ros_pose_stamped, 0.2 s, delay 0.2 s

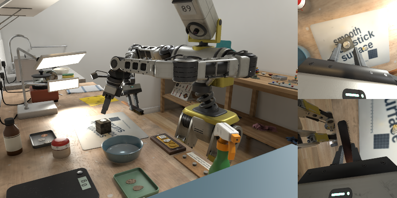R 273 -243 926, 3 41 -91, 100 -8 0, 24. L 495 -146 989, 26 -21 -94, -63 -78 0, 38. Base. Camera 944 733 1324, -59 -75 -29, -79 62 0
right_pose: {position: {x: 0.2728, y: -0.2434, z: 0.9257}, orientation: {x: -0.718, y: -0.664, z: -0.153, w: 0.142}}
right_gripper: {position: 0.0237}
left_pose: {position: {x: 0.4946, y: -0.1462, z: 0.9886}, orientation: {x: 0.928, y: -0.330, z: 0.161, w: 0.057}}
left_gripper: {position: 0.0384}
base: {forward: 0.0000, left: 0.0000, turn_left: 0.000}

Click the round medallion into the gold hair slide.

right_pose: {position: {x: 0.2663, y: -0.2459, z: 0.9028}, orientation: {x: -0.706, y: -0.677, z: -0.150, w: 0.145}}
right_gripper: {position: 0.0000}
left_pose: {position: {x: 0.4952, y: -0.1456, z: 0.9884}, orientation: {x: 0.929, y: -0.329, z: 0.161, w: 0.057}}
